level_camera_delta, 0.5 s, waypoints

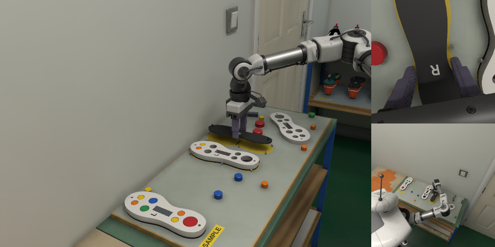R 157 560 1061, 0 100 0, -55 0 -84, 50. Base. Camera 623, -2 44 90, 100 5 0

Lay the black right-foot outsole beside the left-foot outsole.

R500511500501501500494 B500500500
